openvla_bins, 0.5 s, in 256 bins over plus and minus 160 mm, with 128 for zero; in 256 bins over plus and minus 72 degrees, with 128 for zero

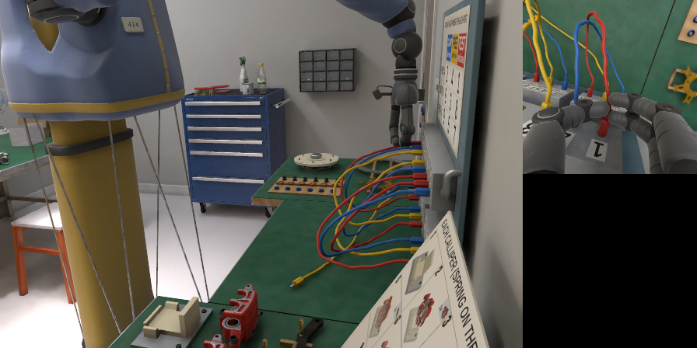R 385 -76 1169, 1 98 18, 12 -18 98, 0, tips 0 -12 158, 15 7 160, -15 8 161. Base. Camera 499, -5 -96 -29

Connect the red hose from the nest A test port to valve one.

128 119 126 128 128 128 20 128 120 131 128 139 130 128 139 130 128 128 128
